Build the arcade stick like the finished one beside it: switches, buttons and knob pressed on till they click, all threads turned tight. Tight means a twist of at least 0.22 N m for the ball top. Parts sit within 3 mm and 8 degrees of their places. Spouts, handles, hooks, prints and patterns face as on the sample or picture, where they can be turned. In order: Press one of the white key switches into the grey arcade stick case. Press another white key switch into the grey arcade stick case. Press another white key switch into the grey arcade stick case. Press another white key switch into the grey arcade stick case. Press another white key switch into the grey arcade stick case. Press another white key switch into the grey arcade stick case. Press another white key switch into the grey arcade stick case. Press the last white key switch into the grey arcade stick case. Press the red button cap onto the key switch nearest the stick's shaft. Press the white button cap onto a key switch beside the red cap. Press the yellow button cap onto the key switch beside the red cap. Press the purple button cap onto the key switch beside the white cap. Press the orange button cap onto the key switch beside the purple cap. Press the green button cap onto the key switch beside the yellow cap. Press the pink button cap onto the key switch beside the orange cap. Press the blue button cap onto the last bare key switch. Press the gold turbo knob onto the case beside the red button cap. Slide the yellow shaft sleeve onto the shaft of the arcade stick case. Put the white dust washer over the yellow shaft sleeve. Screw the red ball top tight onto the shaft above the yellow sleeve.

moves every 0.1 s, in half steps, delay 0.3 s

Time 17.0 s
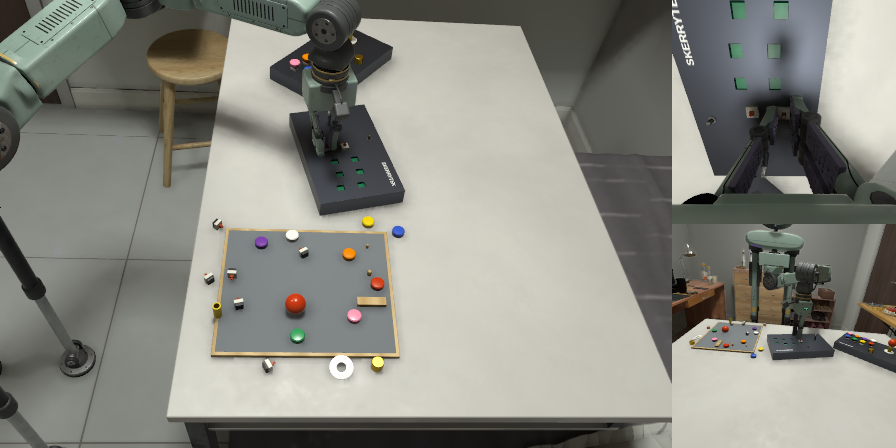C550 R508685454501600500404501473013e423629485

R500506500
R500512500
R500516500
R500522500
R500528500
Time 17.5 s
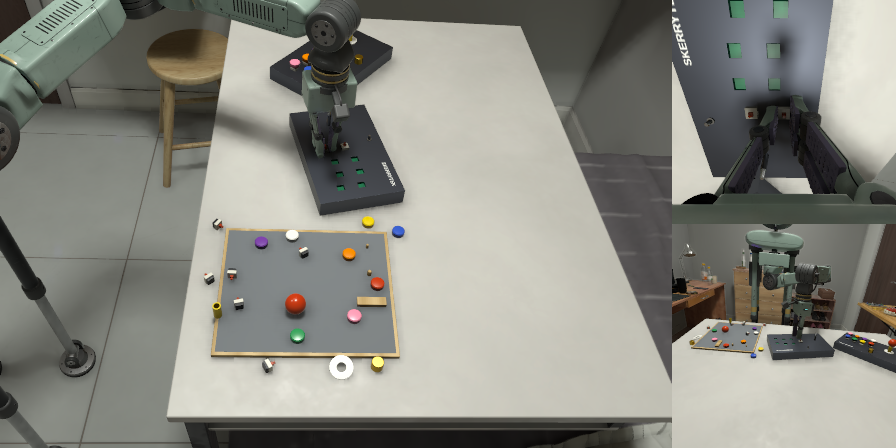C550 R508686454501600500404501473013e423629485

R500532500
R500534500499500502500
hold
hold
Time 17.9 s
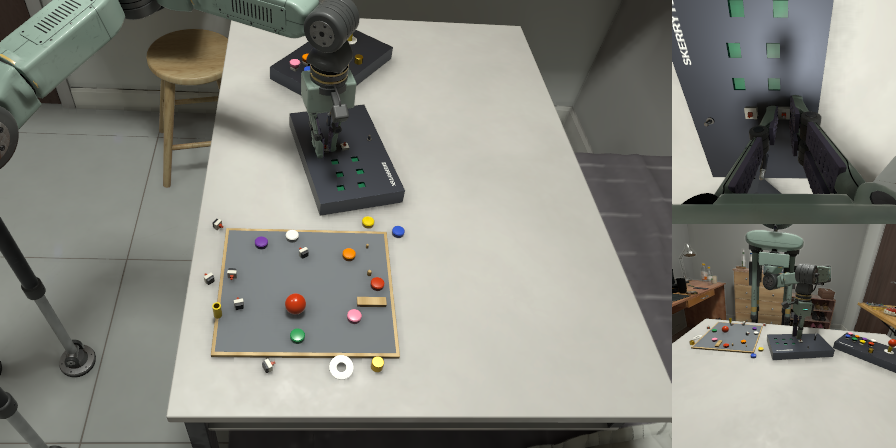C550 R508686454502600500404502473013e423629485

hold
R500516500
R500504500499500502510
R500502500501500502508
hold
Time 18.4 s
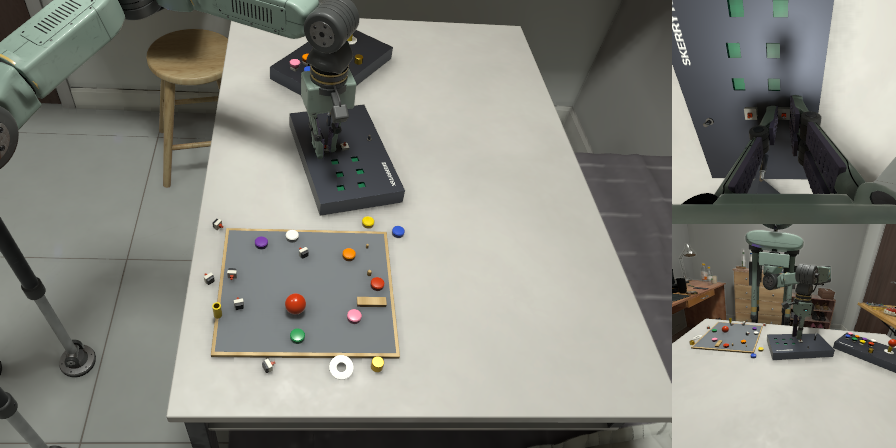C550 R508686454501600500404501473013e423630485

R500500500500500500500
hold
hold
R500492500
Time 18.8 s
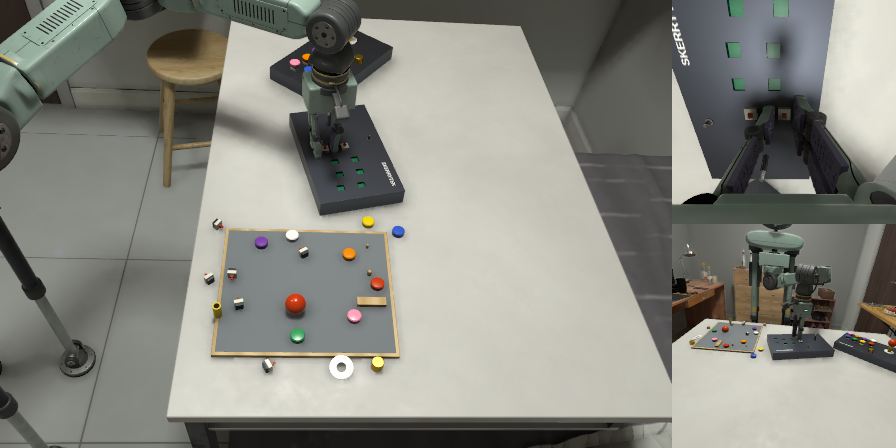C550 R508686454500600500404500473022e423630485

R499482496
R498472486498498501500
R496470470496494499505
R492476446493488498500
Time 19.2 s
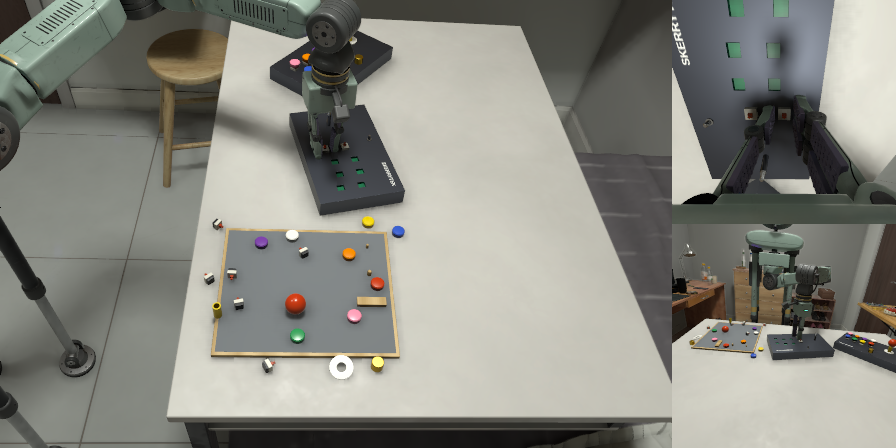C550 R508685454500600499404500473022e423629484

R485486423491484496500
R484498409488480495500
R482504403488480495500
R482508401488480495500
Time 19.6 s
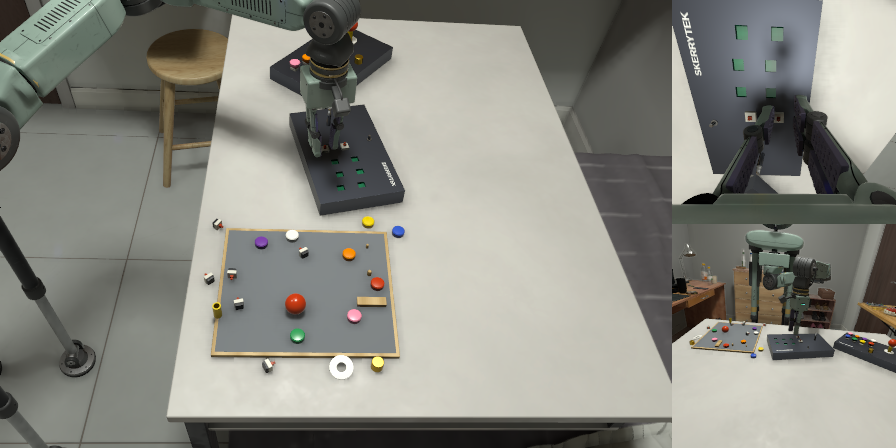C550 R507680446501600496406500467027e423626484

R482510401486478493500
R483512399486478493500
R482514401488480493500
R483518405488480493500
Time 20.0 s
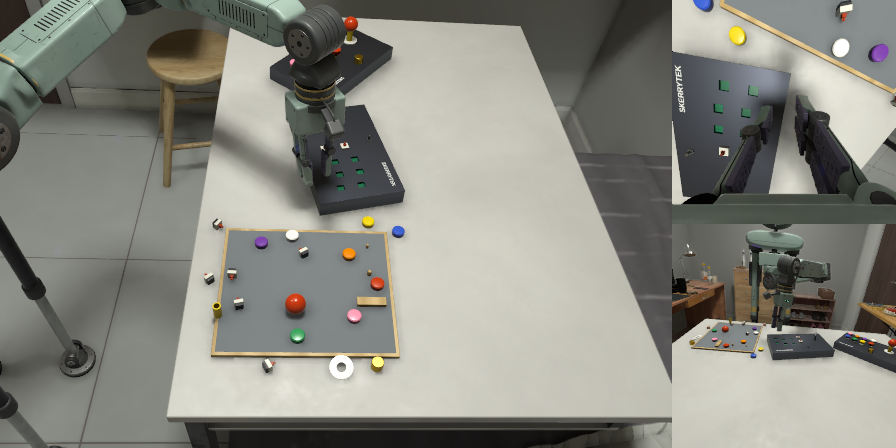C550 R503681426507599489411501454027e424626483

R485520421490482494500
R489518443493488496500
R494512464495494497500
R498506484
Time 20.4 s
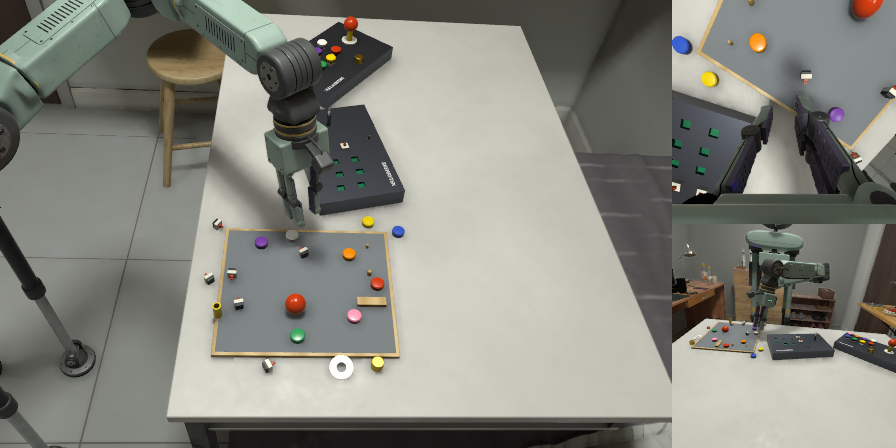C550 R499684406514597482420500441027e427627481

hold
hold
hold
R502506501500502500500
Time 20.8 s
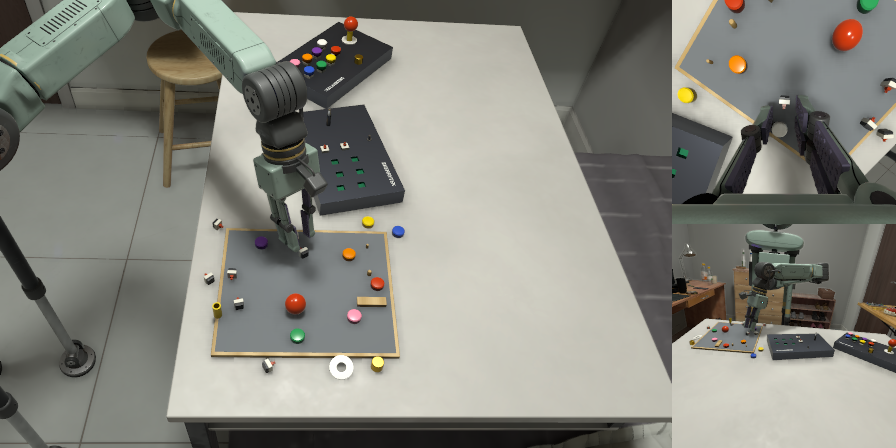C550 R498686400516597480422500437027e429627480

R502510501500504500500
R504516499500508500500
R503518497499510498500
R503518495
R501512498500502500481
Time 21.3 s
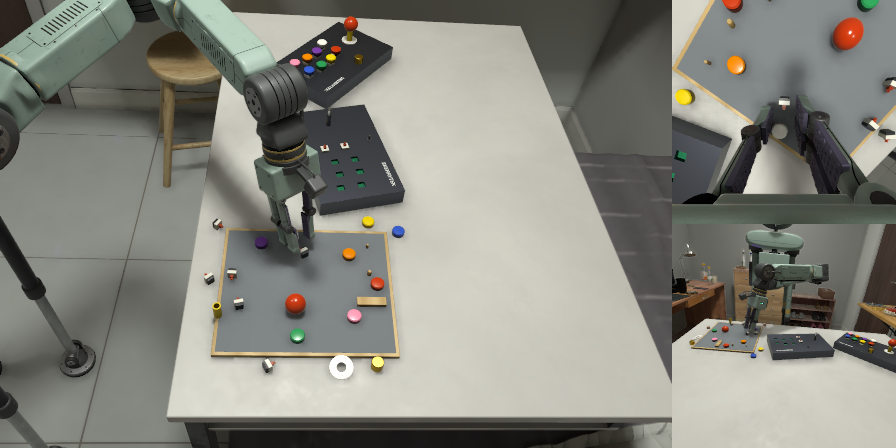C550 R498687400516597479421500439027e429628480

R501506498
R502504499
hold
hold
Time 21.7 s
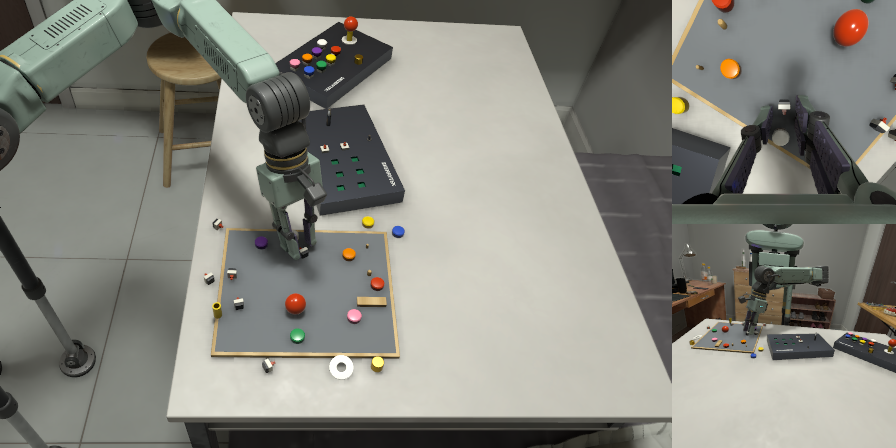C550 R499691399515597479418500442024e430630480

hold
hold
R500492500
R501480502502502501500
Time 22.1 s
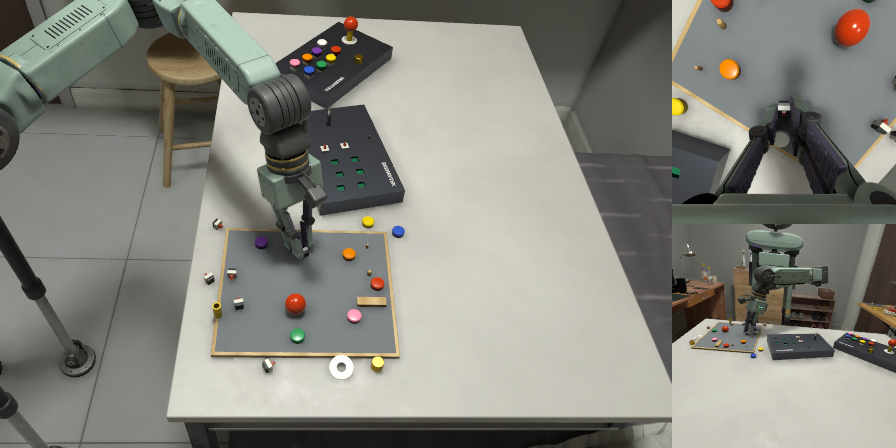C550 R499691399515597479418500442014e430630480

R507466511505504503500
R514460521510508508500
R523464533518512512500
R530472544525516516500
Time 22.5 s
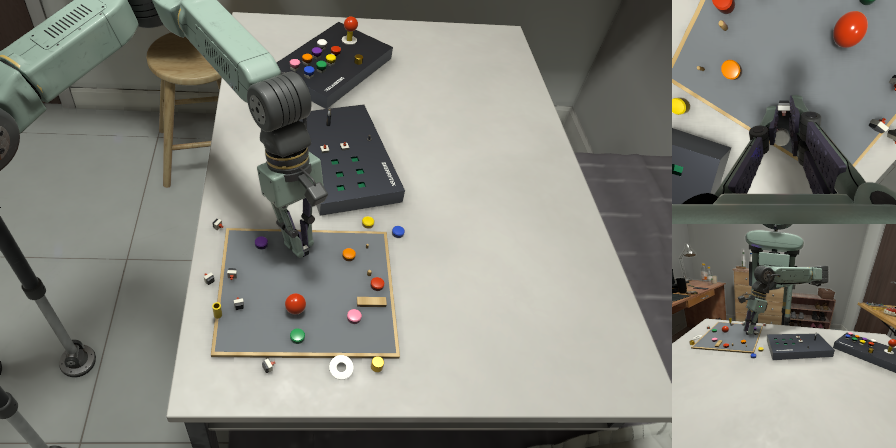C550 R499688399514597479418500443013e430628479

R535480551529518517500
R535484553531520516500
R535490553533520514500
R535494553532520512500
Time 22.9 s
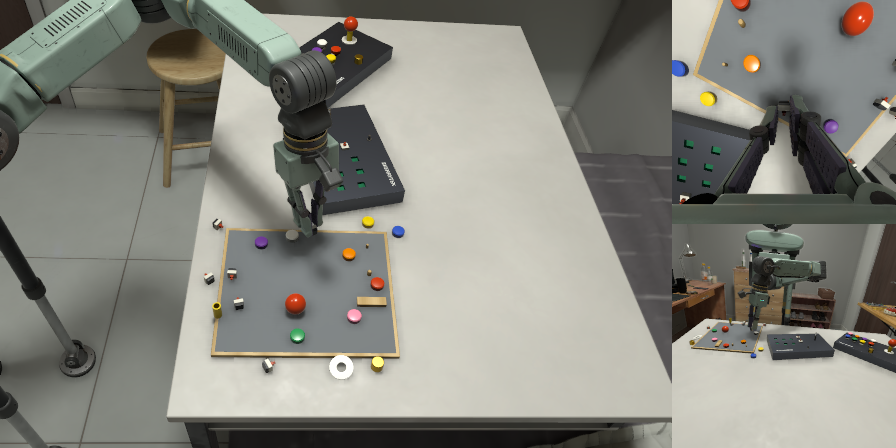C550 R504681407504600492413499451013e436623472

R535494553532520512500
R533496553534520511500
R533496553534520510500
R533496551533520508500
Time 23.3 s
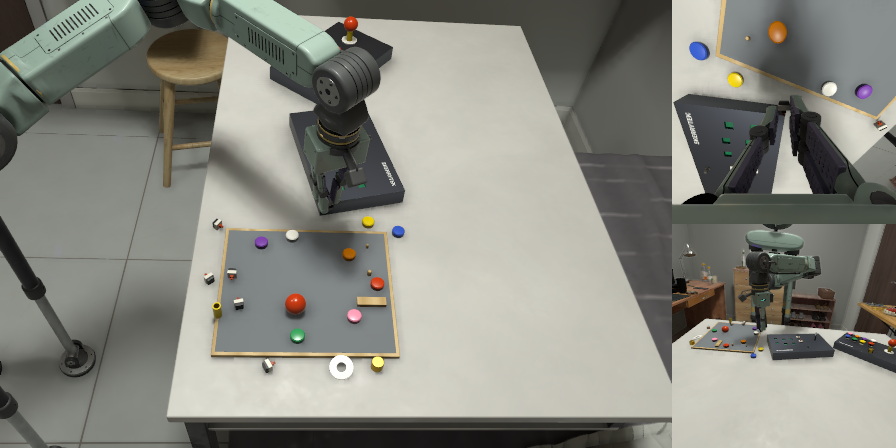C550 R512679418494599514407500464013e443620462

R533496553535520507500
R533498551535520507500
R533498553535522505500
R533498553534522503500
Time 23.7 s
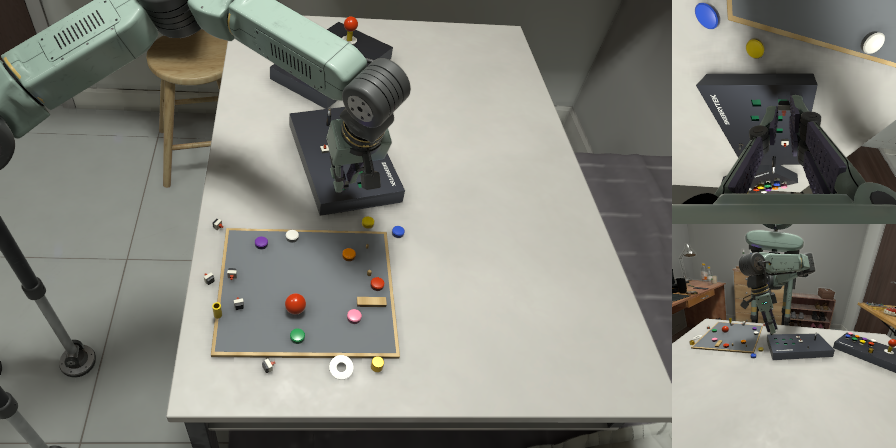C550 R518678428491592537403500477013e448618453

R531498554534520501500
R531498552535520501500
R528504548533518499500
R526512543529518500500
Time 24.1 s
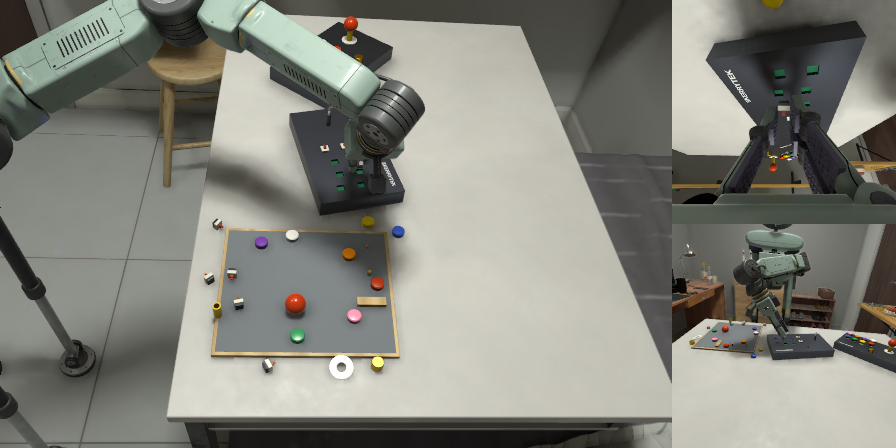C550 R525678439495580560400500491013e451618448

R518524528518512499500
R511532516510506499500
R502526508
R501518502502502499513
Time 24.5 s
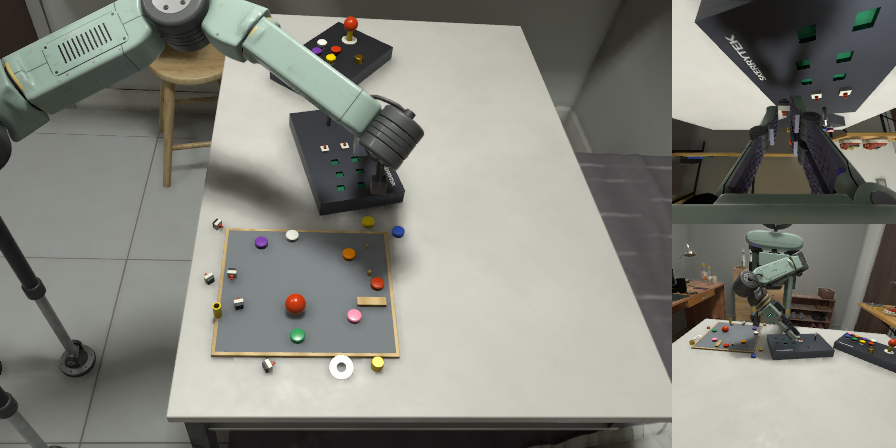C550 R531679449503565576400500504013e453619446

hold
hold
hold
hold
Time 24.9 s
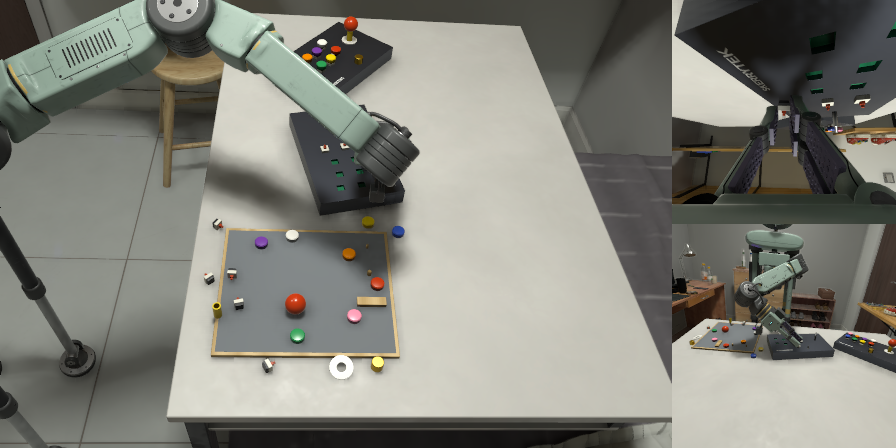C550 R532684450505563578400500506014e453621446

hold
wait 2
R501500502494500500500
R501500502488500501500
R500498500480500501500
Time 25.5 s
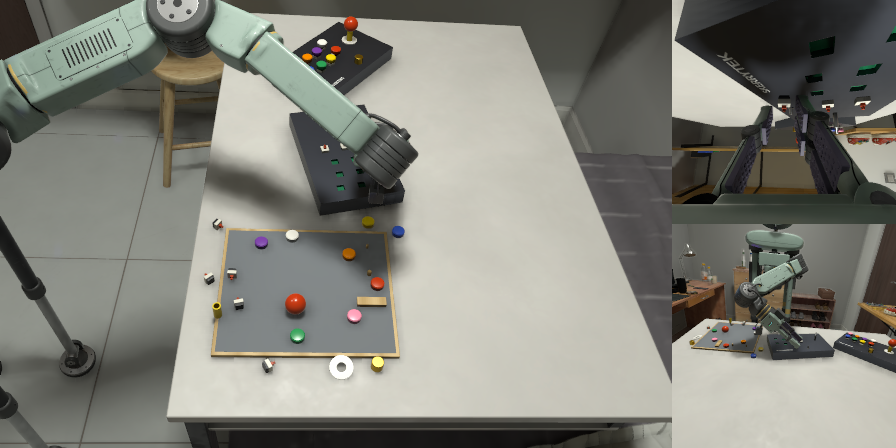C550 R532684450505563578400500506026e453621446

R500498500471500502500
R501498502465500501500
R499500502461500502500
R501500502461500502500
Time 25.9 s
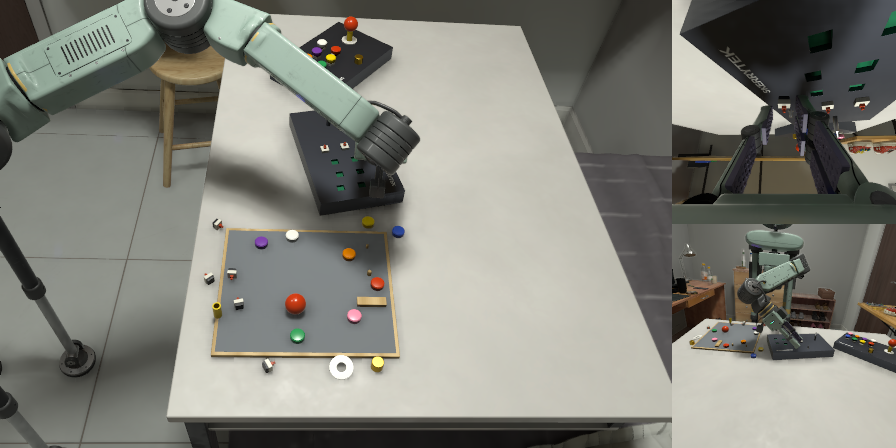C550 R532683450504573568400500506026e451620450

R501498502461500502500
R501500502461500502500
R501500504461500500500
R501500504461500500500
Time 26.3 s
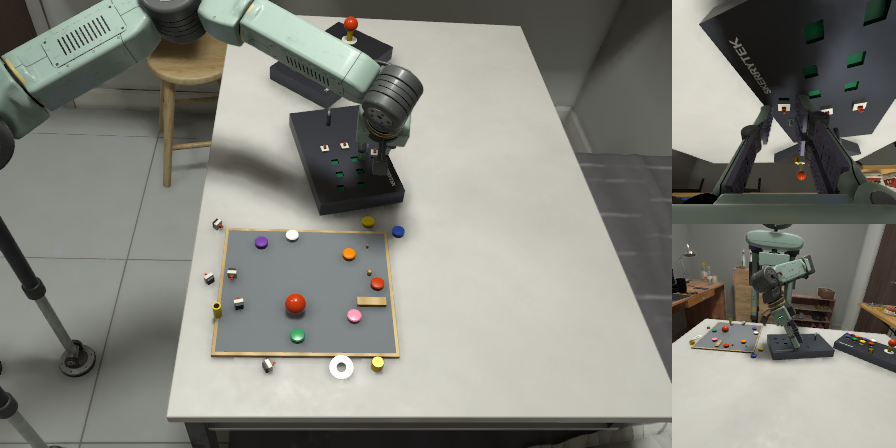C550 R532683451503589546400500506026e447621457

R501500504461500502500
R501500502463500502500
R501502502465500501500
R499502502475500501500
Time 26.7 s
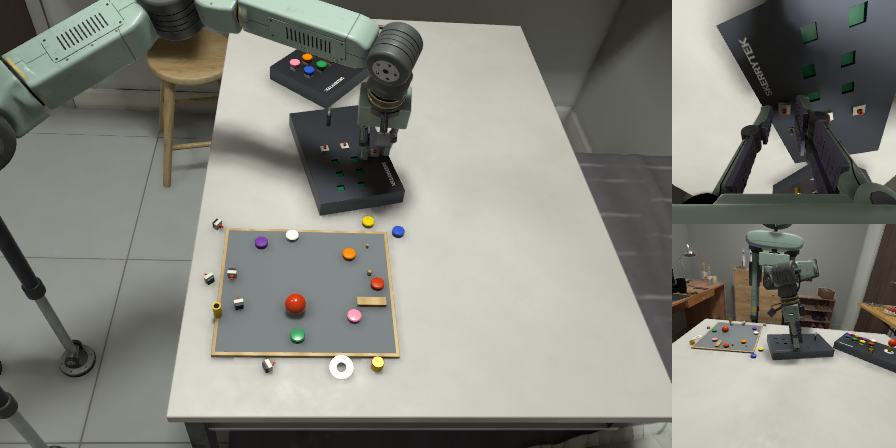C550 R532683451501598520400500506026e444625464

R499502502484500502500
R500500500492500500500
hold
R500502500500500500500
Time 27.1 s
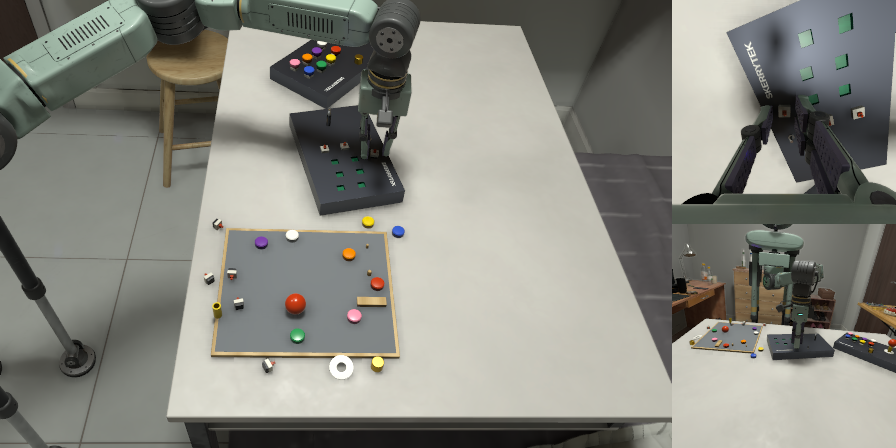C550 R532683452500600501400500506026e443629467

hold
hold
R500504500500502500500
R500508500500504500481
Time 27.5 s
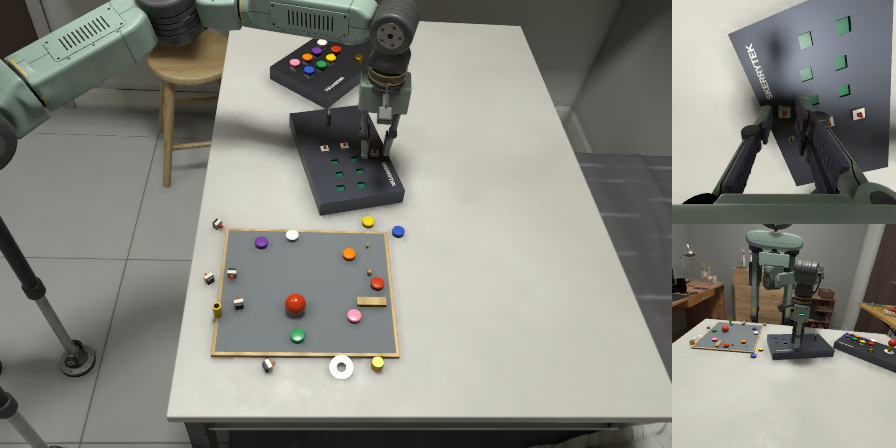C550 R532683452500600500400500506027e443629467

R501508502
hold
hold
R500500500
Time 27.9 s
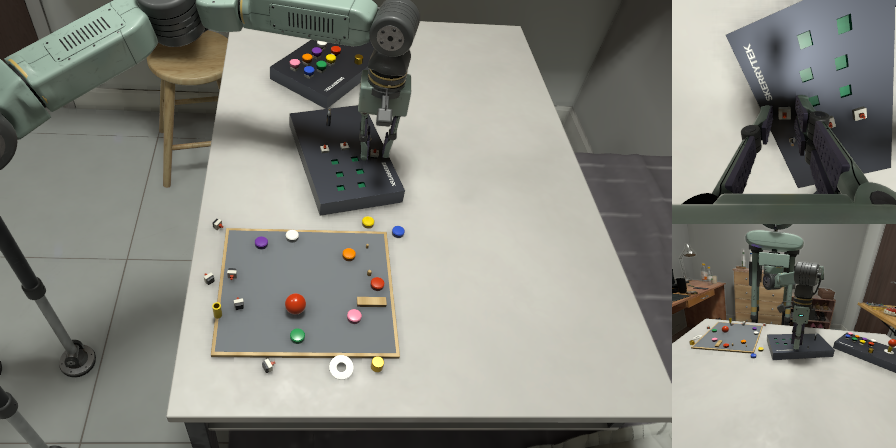C550 R532685452500600500400500507023e443630467

hold
hold
hold
hold
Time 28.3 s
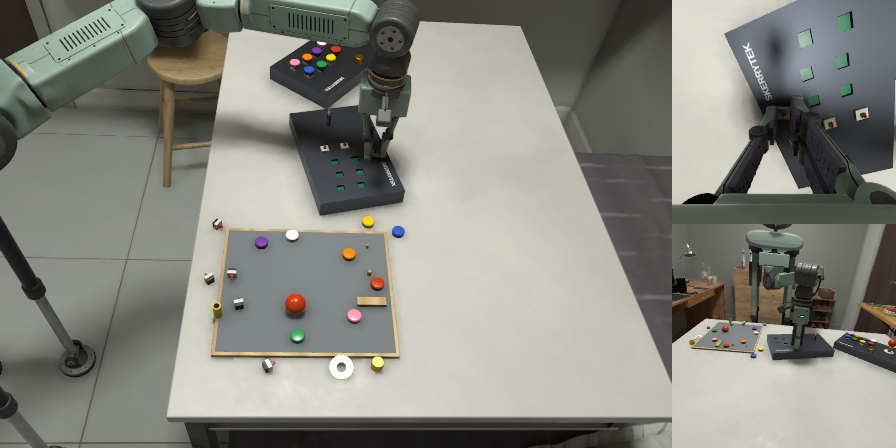C550 R532685452500600500400500507014e443630467

R498494499
R496488499500496500500
R489482497500488500500
R482482495500482500500
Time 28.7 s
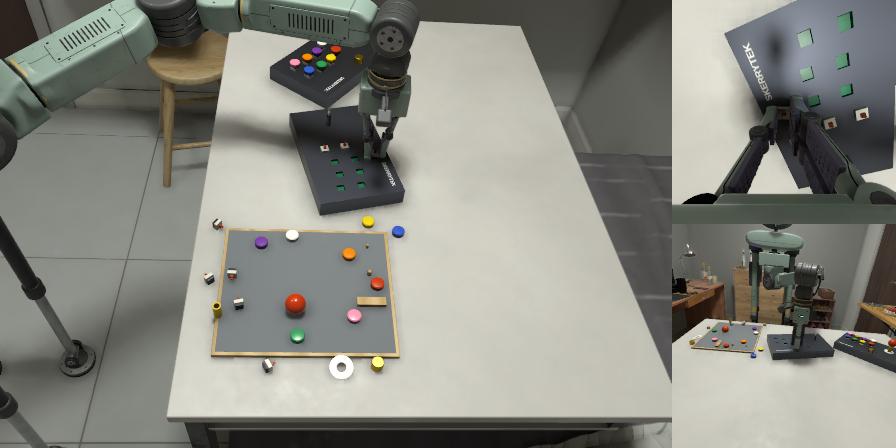C550 R532684452500600500400500507013e443630467

R475484490500474500500
R470490488498468501500
R470496488499468502500
R473502491501472502500
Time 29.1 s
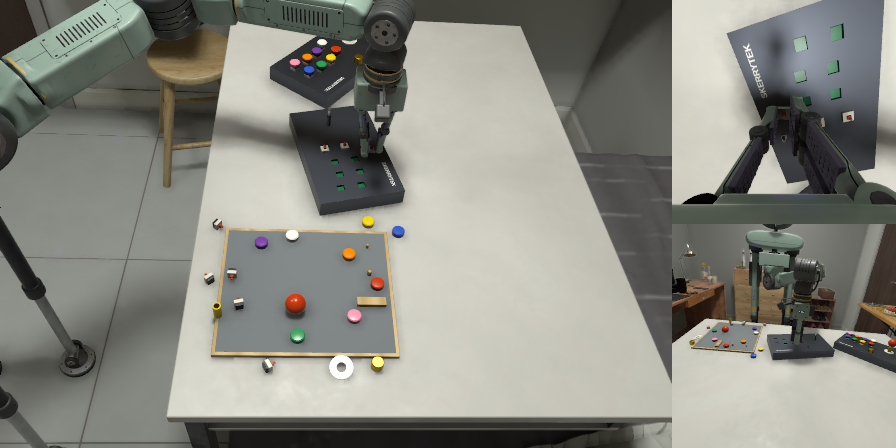C550 R528681451501600500400501495013e440627470

R482504495500480500500
R489504497500488500500
R496502499498494501500
hold
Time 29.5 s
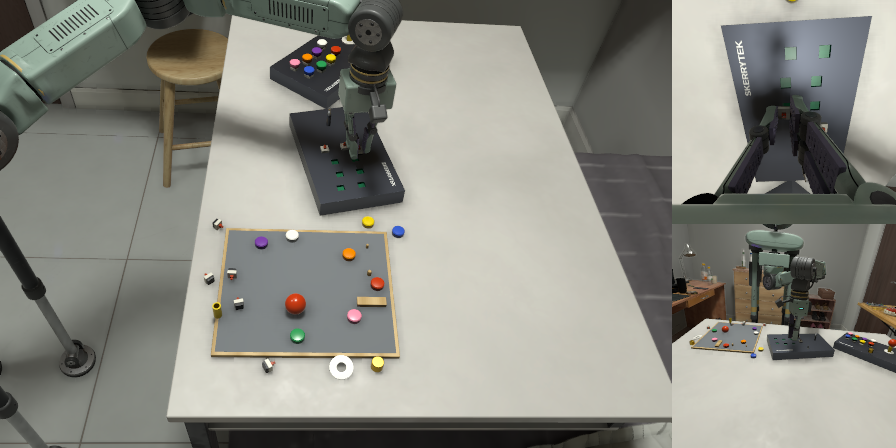C550 R523681449500600500403500475013e436625473

R500500500500500500500
hold
hold
R501510504
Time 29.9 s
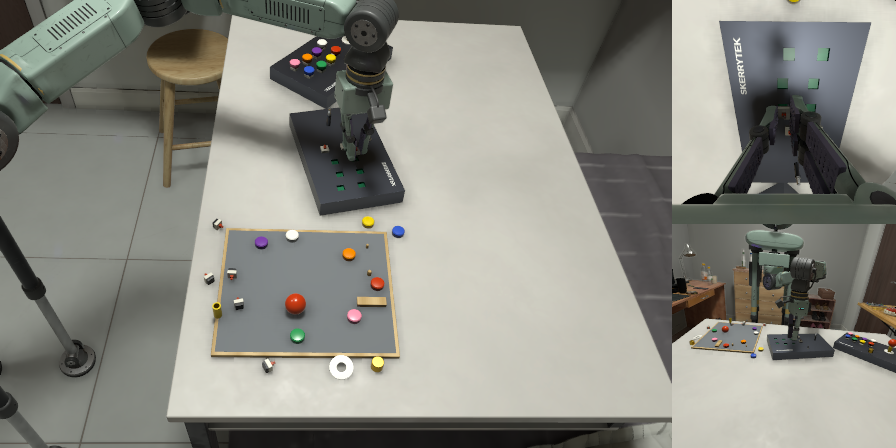C550 R522681449500600499404500473013e435625474

R502518506
R502522506
R501518502
hold
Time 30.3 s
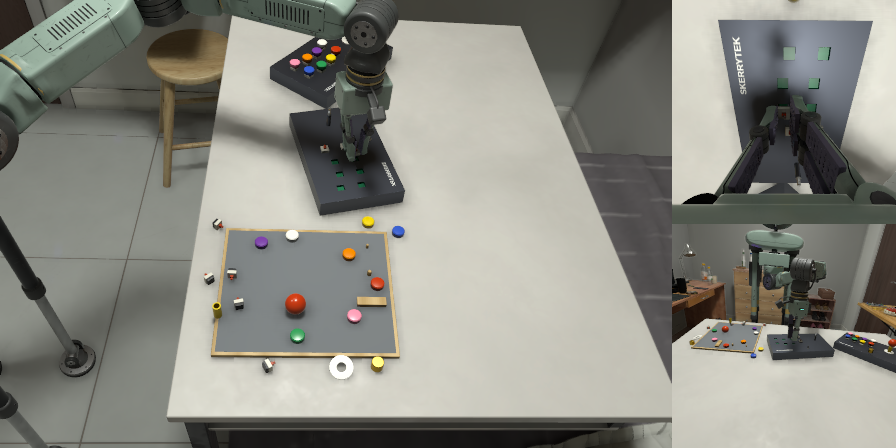C550 R522683449500600500404500473013e435626474

R500504500
hold
hold
R500506500
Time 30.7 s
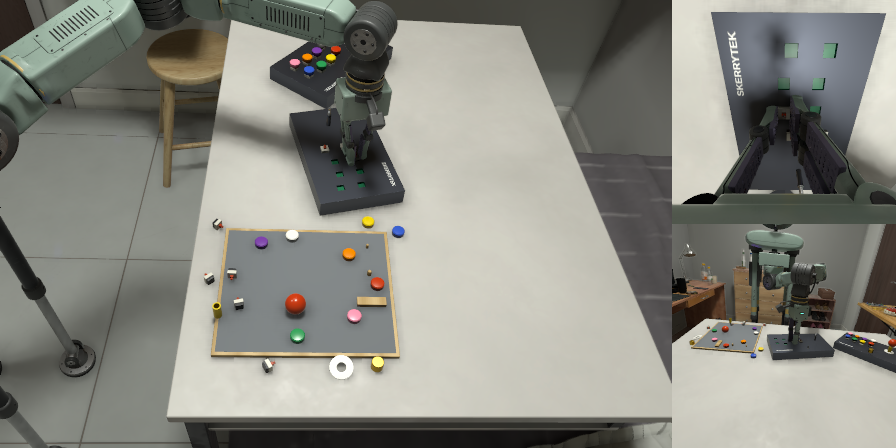C550 R522685450500600500404500473013e435627474

R500512500
R500516500
R500520500
R500528500
R500532500
R500534500
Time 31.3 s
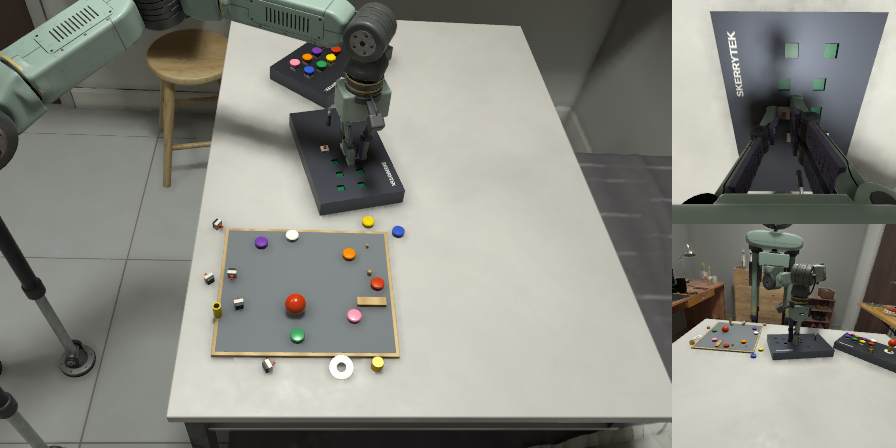C550 R523686450501600500404501473013e435627474

hold
hold
R500518500
R500504500499502502510
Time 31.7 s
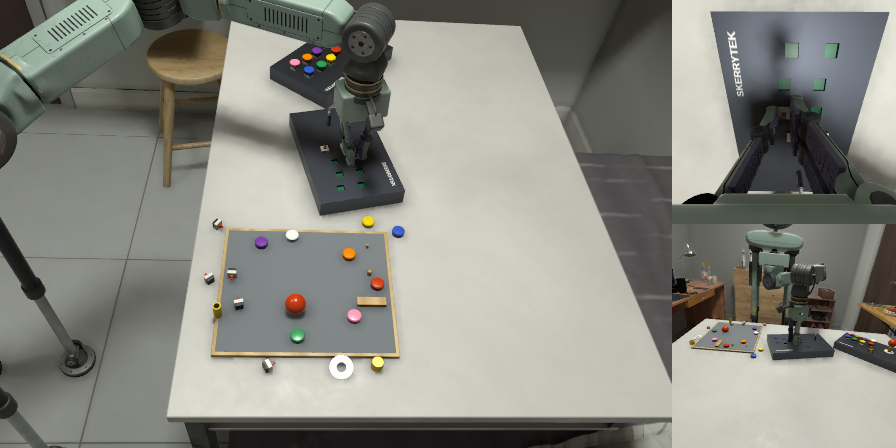C550 R522686449501600500404501473013e435628475

R500500500499502502508
hold
hold
hold
hold
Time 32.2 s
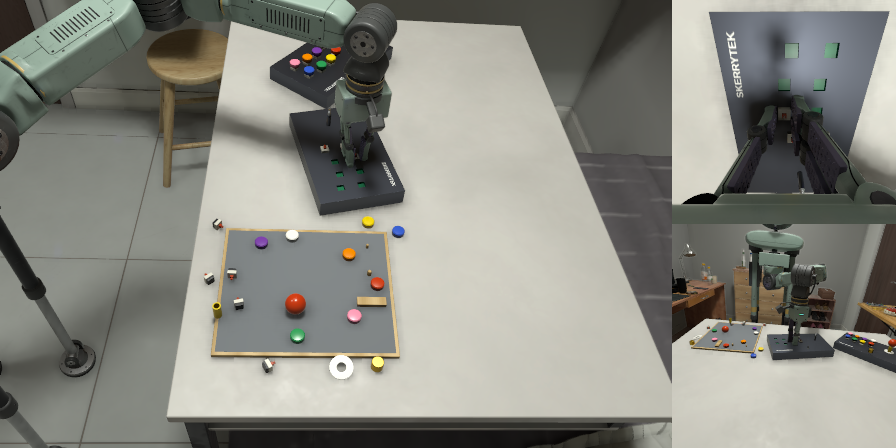C550 R523686450500600499404500474022e435628474

R500490500
R497482497
R490472486502500499500
R480470470502502501505
R463478446504506501500
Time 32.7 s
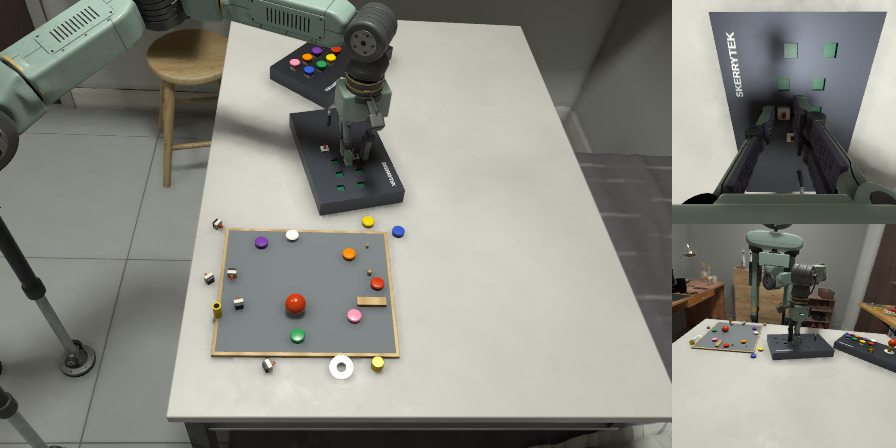C550 R522685450500600499404500474022e435627474

R449492427504508501500
R440504417507510502500
R439506413507510502500
R436508410505510503500e501498498
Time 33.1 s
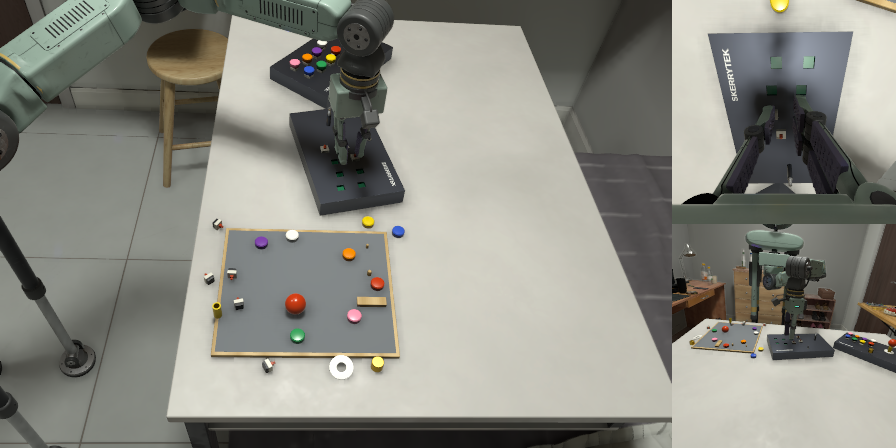C550 R517680441500600502403500476022e433622475

R436510408505510503500e510514497
R436510410505510503500e516510489
R438510409507510502500
R437508412507508502500
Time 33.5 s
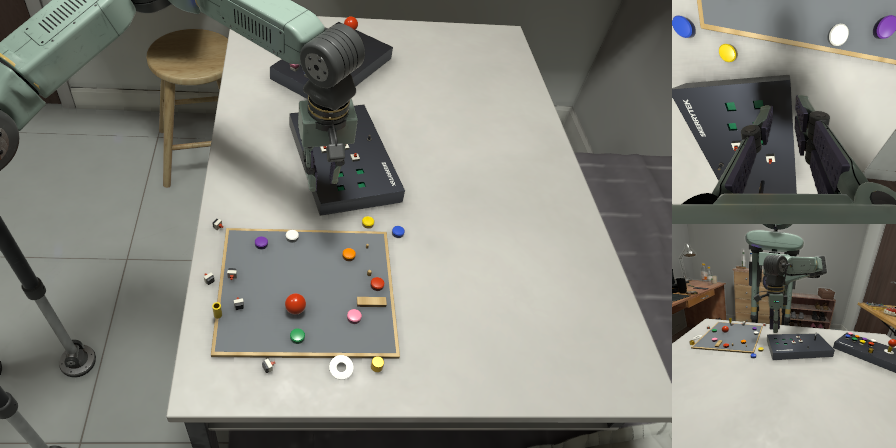C550 R504681424499600506401500483027e432621474

R436510408504510501500
R437510412504510501500e535508468
R439510411507510502500e544522463
R439510413507510502500e545514453
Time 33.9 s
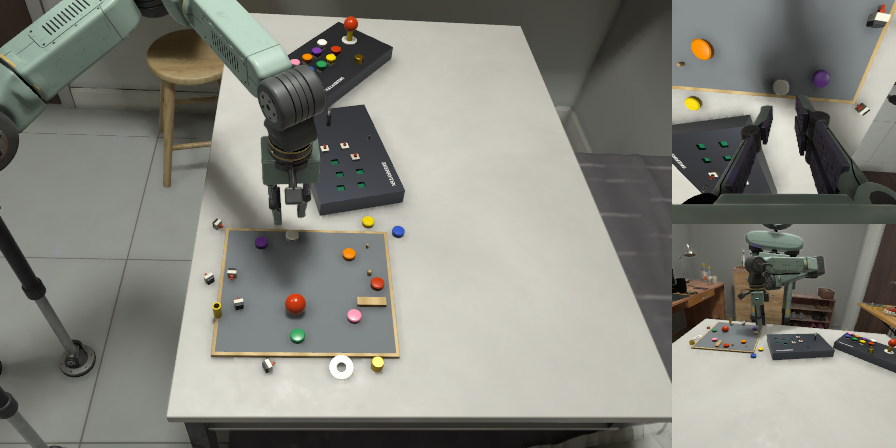C550 R490683405499599512401500490027e437619469

R446508423507510502500e538498450
R460504443
R473504462
R487504483
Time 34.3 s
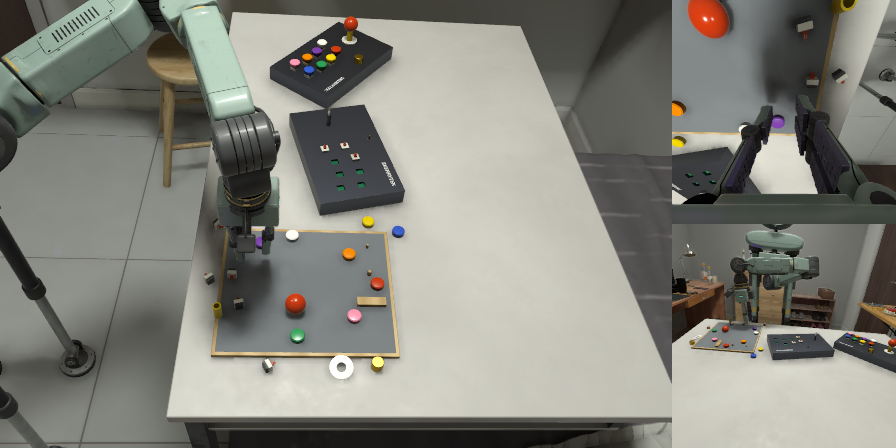C550 R478685387500599516400500497027e445620460

hold
R500500500
hold
hold
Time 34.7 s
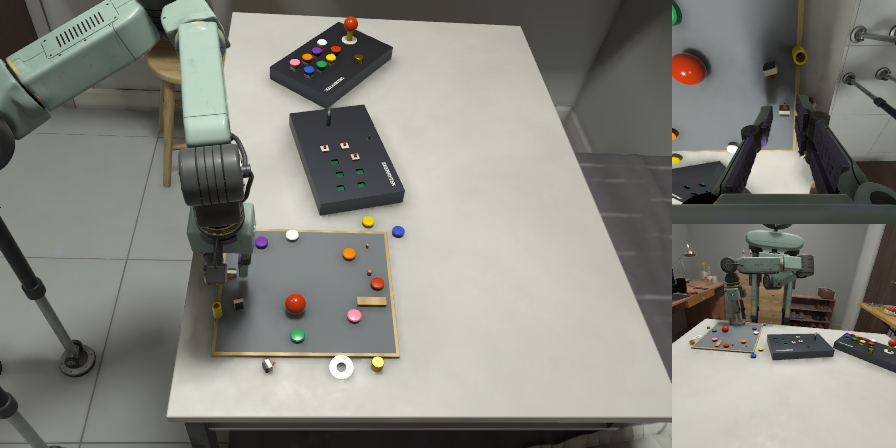C550 R473686380500598518400500499027e447620456

R500504500500502500500
R500510500
R501518502500504500500
R501520504500504500500
R499516504
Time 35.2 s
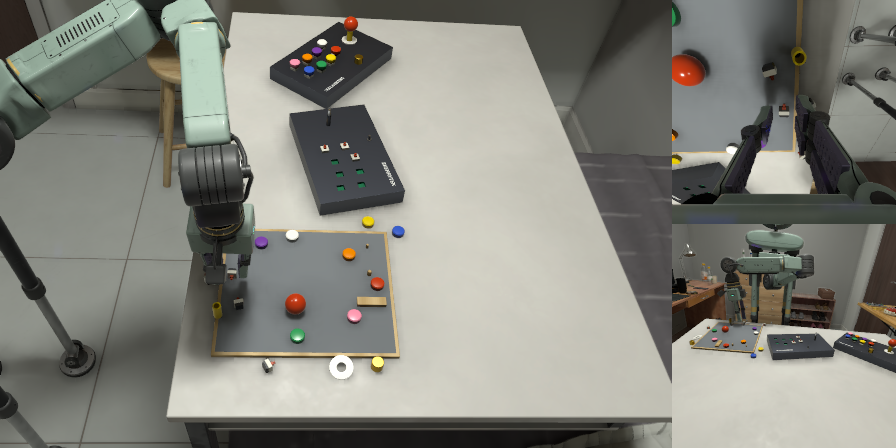C550 R473687380500598517400500500027e447620456

R499512502500502500481
R501508502
hold
hold
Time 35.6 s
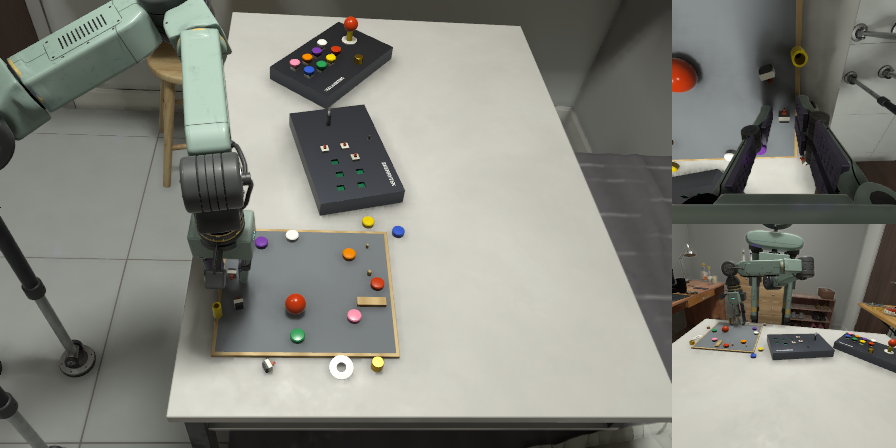C550 R473690381500598517400500502026e448622457

hold
hold
hold
R500492500
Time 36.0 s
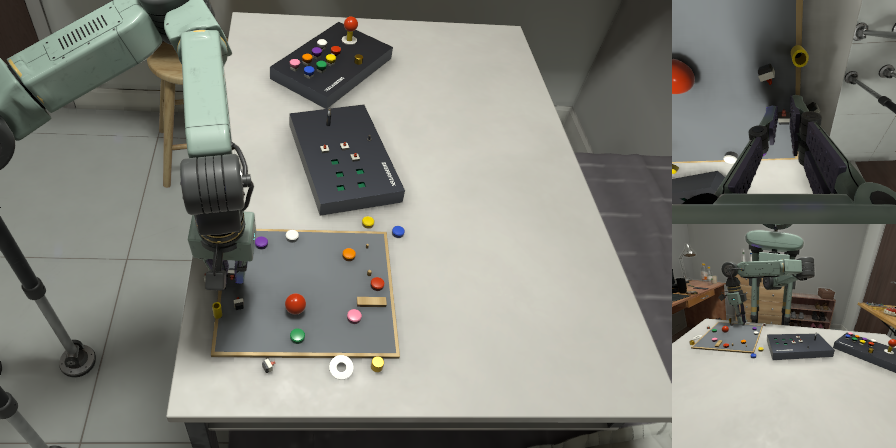C550 R473691381500598517400500502014e448622457

R503482503498500499500
R512472515494498500500
R527468530485496500500
R544472548477492500500
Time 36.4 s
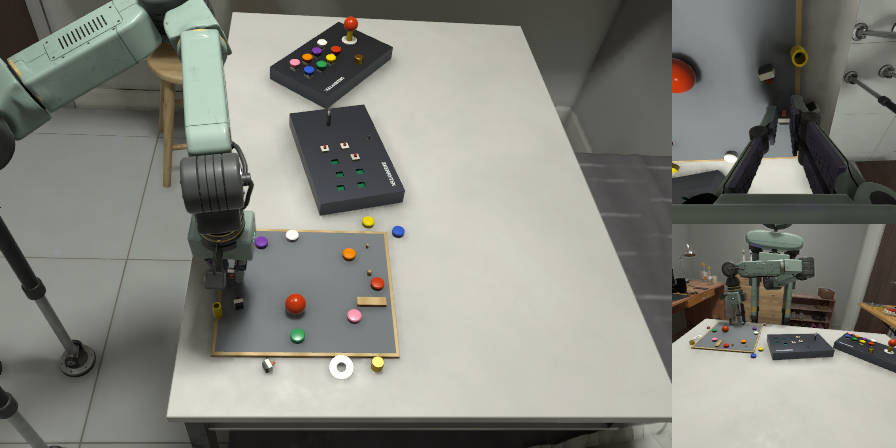C550 R473689381500599517400500502013e447622457

R556482561469490500500
R564490570465490499500
R567492571464492497500
R567492573464490495500
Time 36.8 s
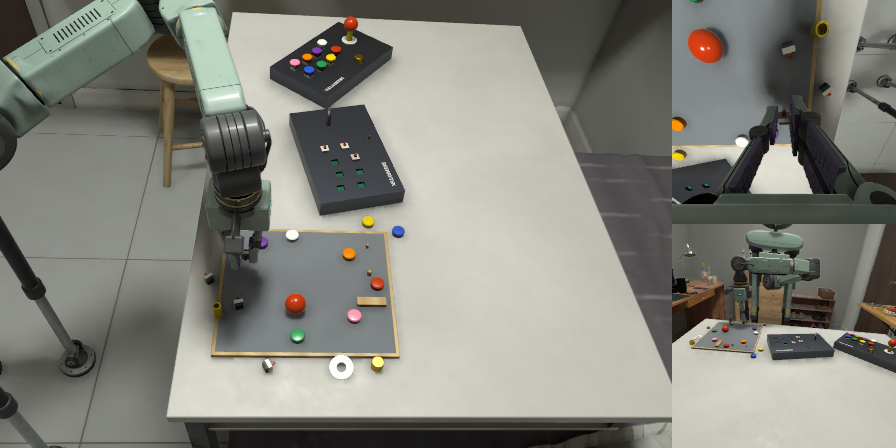C550 R483683392500600498400499497013e439626469

R568492575464490495500
R566494573465490495500
R565494571465490495500
R567494573465490495500
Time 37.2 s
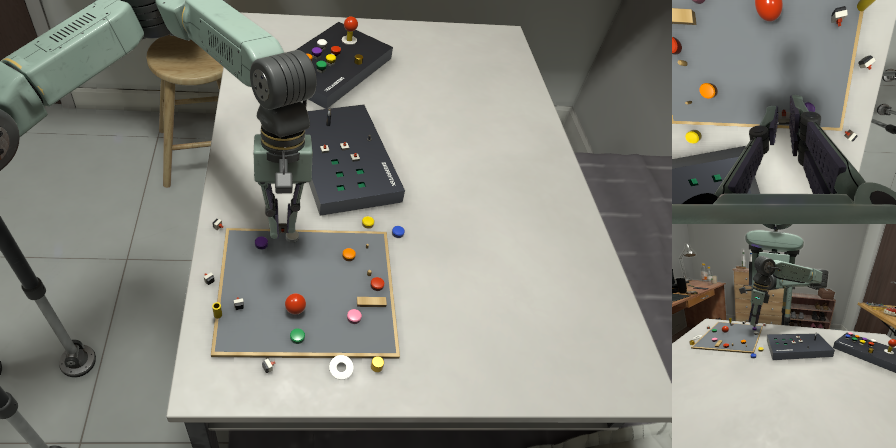C550 R495682405502597475400500491013e430638482

R567494573465490493500
R564494570465490493500
R564494570465488493500
R565496571464488491500
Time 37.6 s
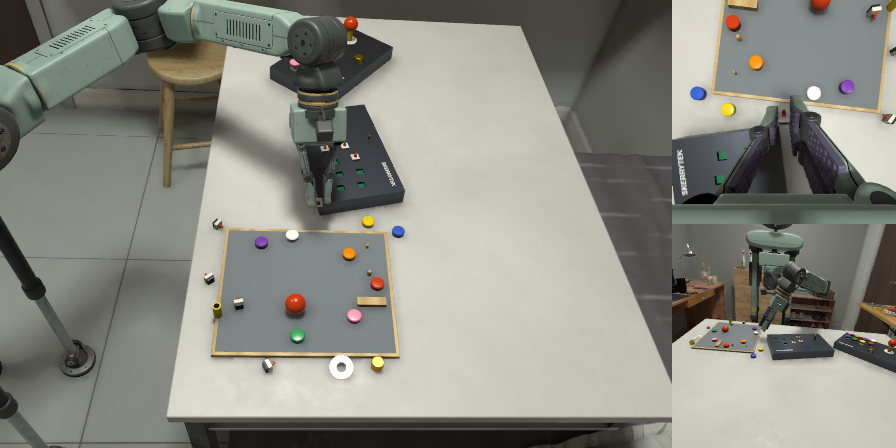C550 R509680420508587452401500484013e425650486

R567498571464490491500
R564502570466490490500
R560506562468490490500
R547516550475492492500
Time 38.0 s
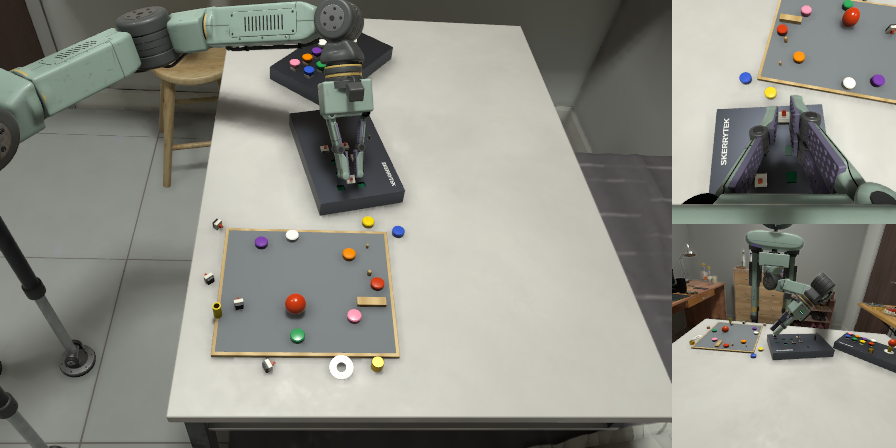C550 R523679435516571432403500477013e426659485

R531524531484494494500
R516520514
R505512505498498499513
hold
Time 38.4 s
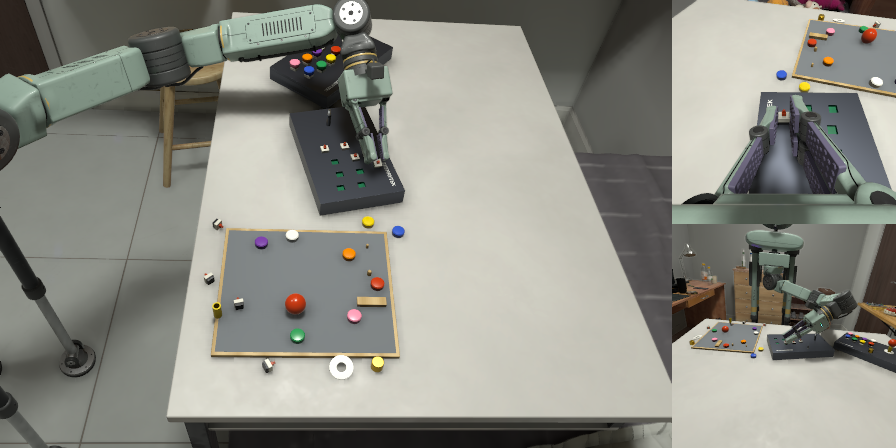C550 R533682446523557421404500472013e431665481

R500502500
hold
hold
hold
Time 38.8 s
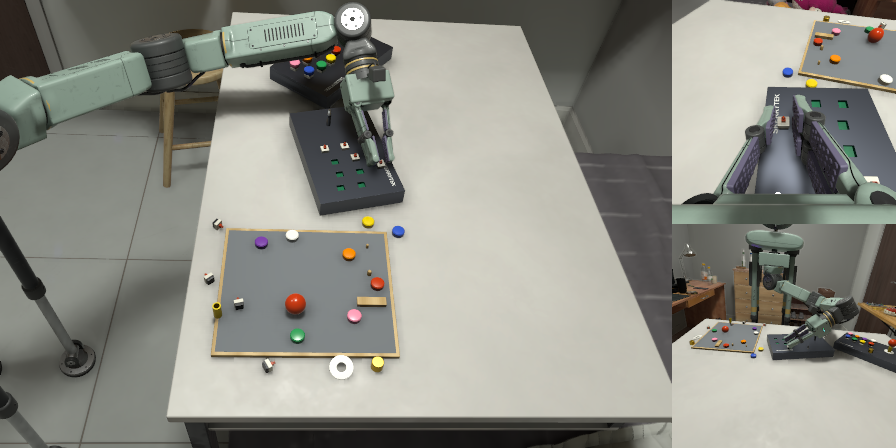C550 R533684446524555420404500471027e431666481

R500500500504500501500
R500500500511500503500
R500500500521500507500
R499498498527500509500
R502498499532500510500
